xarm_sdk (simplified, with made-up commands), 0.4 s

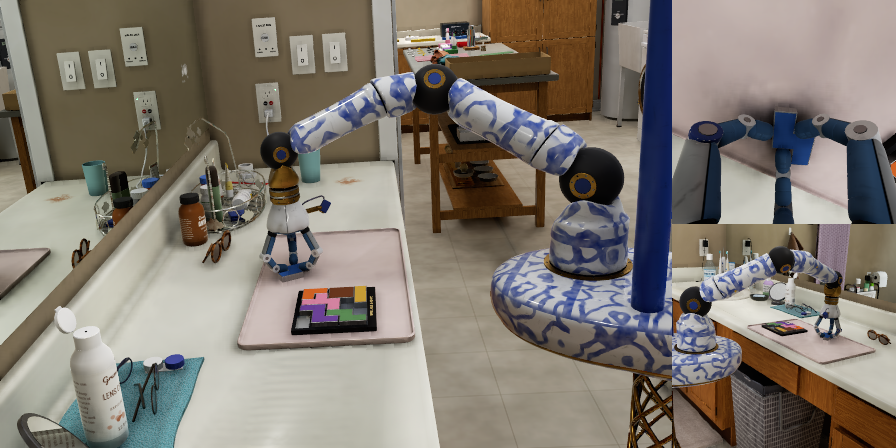R 615 162 13, -2 -1 -100, -49 87 0, 27, tips 0 -21 132, 19 10 133, -19 10 132. Base. Camera -143 1350 591, 45 -83 -33, -89 -46 -7
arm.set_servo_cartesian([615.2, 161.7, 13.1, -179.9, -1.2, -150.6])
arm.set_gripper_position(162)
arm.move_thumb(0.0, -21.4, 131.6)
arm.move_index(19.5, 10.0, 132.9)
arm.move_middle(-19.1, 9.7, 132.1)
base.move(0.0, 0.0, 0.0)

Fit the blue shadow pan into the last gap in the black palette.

arm.set_servo_cartesian([615.3, 161.8, 20.1, -179.9, -1.2, -150.6])
arm.set_gripper_position(72)
arm.move_thumb(0.0, -18.1, 131.0)
arm.move_index(11.6, 7.0, 129.1)
arm.move_middle(-13.0, 7.6, 129.3)
